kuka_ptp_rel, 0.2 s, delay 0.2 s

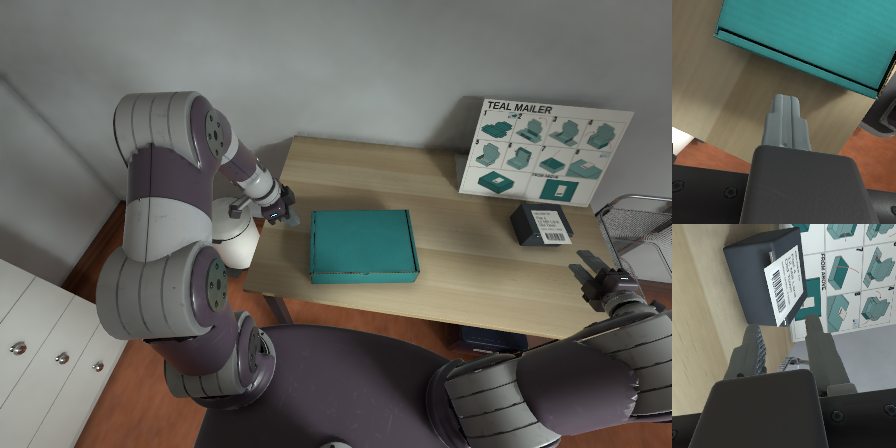R joints 65 59 17 84 -82 -64 -69, 443 -545 863, 92 13 -37, 37 6 93, 36. L joints 13 12 42 96 38 34 -115, 424 194 896, 11 -32 -94, -93 -36 1, 0. Torso joints 680. Base. Camera 11 10 1543, 54 9 -83, 17 -99 0

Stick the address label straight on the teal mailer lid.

R: PTP_REL {A1 -2.70, A2 7.51, A3 -1.24, A4 -7.68, A5 4.08, A6 -4.57, A7 0.27}
L: PTP_REL {A1 0.13, A2 -0.09, A3 0.08, A4 0.06, A5 0.09, A6 0.01, A7 -0.22}
